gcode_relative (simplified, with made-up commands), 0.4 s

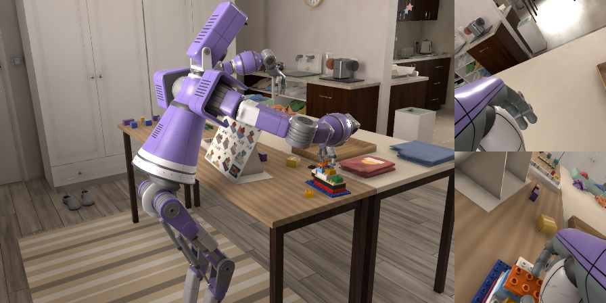R 506 -283 900, -1 0 -100, 13 99 0, 16, tips 17 25 107, 18 67 108, 6 45 65, -10 42 58. L 702 289 1114, 0 0 -100, -91 -41 0, 43, tips 15 -17 124, 24 -75 125, 6 -75 125, -10 -40 66. Base. Camera -704 -1502 1498, 49 82 -30, 85 -52 -3

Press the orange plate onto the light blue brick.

T1 G91 G1 X-0.6 Y-0.7 Z-2.1 A0.0 B0.0 C0.0 S0.7
T2 G91 G1 X0.0 Y0.0 Z0.0 A0.0 B0.0 C0.0 S43.5
